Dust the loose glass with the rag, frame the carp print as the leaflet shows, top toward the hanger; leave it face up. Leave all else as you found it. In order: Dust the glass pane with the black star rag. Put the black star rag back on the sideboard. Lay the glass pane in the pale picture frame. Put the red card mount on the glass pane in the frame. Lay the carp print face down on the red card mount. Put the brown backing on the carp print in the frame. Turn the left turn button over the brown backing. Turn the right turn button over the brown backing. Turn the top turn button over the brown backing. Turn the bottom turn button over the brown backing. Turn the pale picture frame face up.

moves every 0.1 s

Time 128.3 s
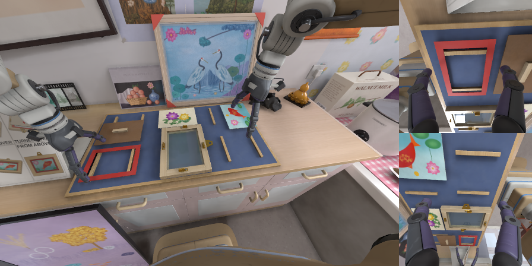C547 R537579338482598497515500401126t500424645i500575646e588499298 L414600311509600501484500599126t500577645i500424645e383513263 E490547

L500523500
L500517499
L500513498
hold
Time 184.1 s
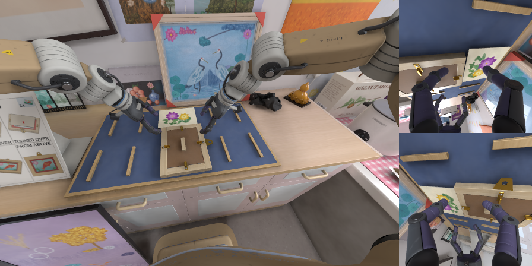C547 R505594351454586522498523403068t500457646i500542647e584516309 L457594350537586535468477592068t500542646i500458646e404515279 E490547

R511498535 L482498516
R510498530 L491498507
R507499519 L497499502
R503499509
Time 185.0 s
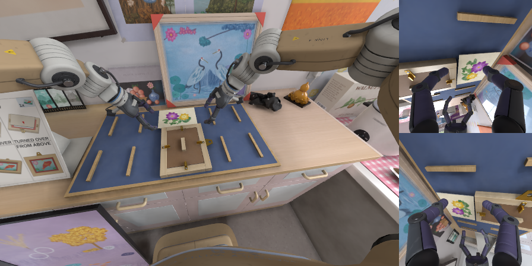C547 R509594363454586522498524403068t500457646i500542647e581519310 L453594354537586535468476592068t500542646i500458646e404516279 E490547

R500516499 L501516498
R499518499 L502518499
R498514499501501500500 L503514499
R497511499 L504510499
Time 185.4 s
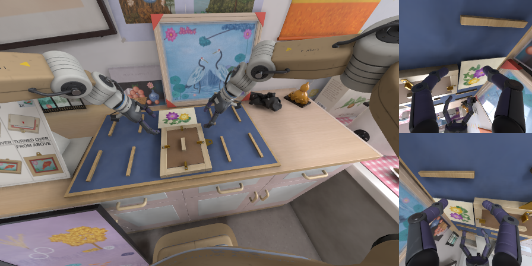C547 R508601363454586522497524403068t500457646i500542647e581523311 L454601354537586535468476592068t500542646i500458646e404520281 E490547

R496507498 L505508499e508504505
R495503498 L506503499e508502504
R495499498 L506499499
R496492498 L504492499i500499501
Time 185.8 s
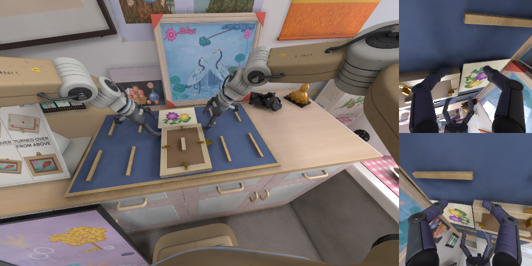C547 R507603363455586523497524403068t500457646i500541646e579524312 L456603354536587535468476592066t500542646i500459646e405521282 E490547

R496484498 L504484500
R496474499e494484496 L504474500
R496465500i500502501e493481495 L504465501
R496457500 L503458502i500498500
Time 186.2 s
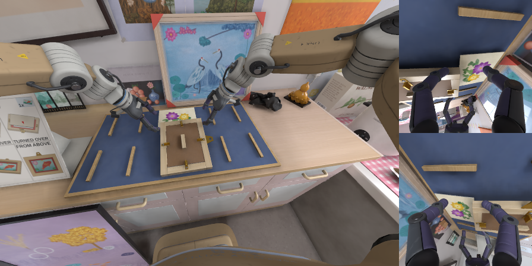C547 R507595364455586523498524403066t500457646i500540646e579518310 L456595354536587535469476592067t500542646i500459647e406516280 E490547

R496453501i500504501 L503453502i500497500
R496453501i500504500 L504453502
R496454501i500504500 L504454502
R495458500 L504458502
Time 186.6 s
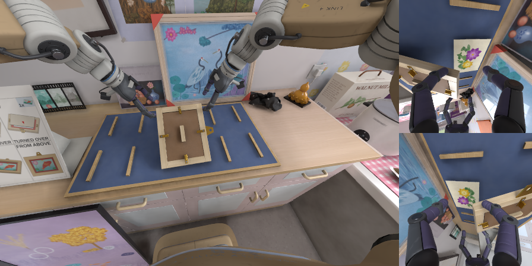C547 R507577365455586523498525403067t500457646i500541647e577510307 L455577355536587535469476592068t500542646i500458646e409507277 E490547

R495461500i500504500 L503461502
R495467500i500504500 L504467502
R496470500i500505500 L504470502
R496476500 L504476502i500499501
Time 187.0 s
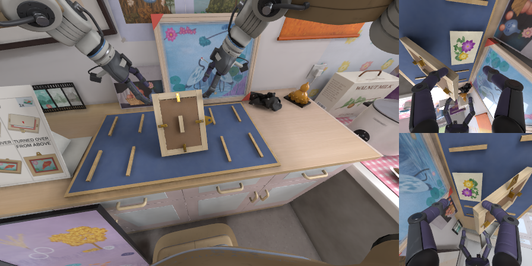C547 R506564366455587523498524403067t500457646i500541646e573504304 L455564356536587535469476592068t500542646i500458646e413502275 E490547

R495480500 L504480502
R495485499i500505501 L504485501
R496488498 L504488500
R496491498 L505490499
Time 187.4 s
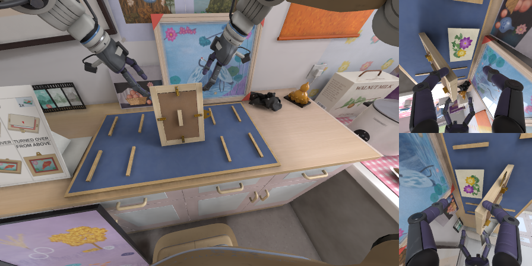C547 R506558367455587523498524403068t500457646i500542646e571501302 L455558357536587535469476592067t500542646i500459647e415500275 E490547

R496493497 L505492499
R496495497
R495495497 L504495498i500497500
R495495497 L504494498
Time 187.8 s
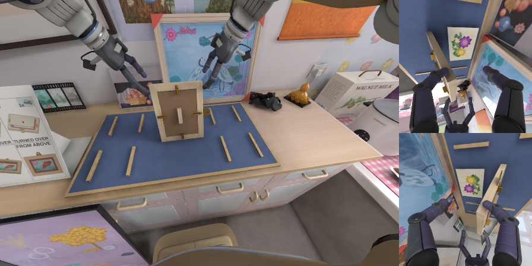C547 R506557367455587523498524403069t500457646i500542647e570501302 L455557357536587535469476592067t500542646i500459647e416500274 E490547

R496494497 L504494498
R496497495 L505498497i500497500
R497501493 L505501494i500497500
R498502485 L507501486
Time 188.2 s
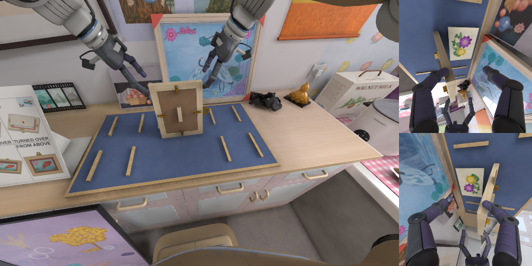C547 R506556366455586523498525403068t500457646i500541646e571501302 L455556356536587535469476592066t500542646i500460646e415499274 E490547

R500502477 L508501478
R501503469 L509503470i500494501e482492487
R502504464i500507501 L510504466i500493501e480493486
R502507461i500508501 L511508463i500492501
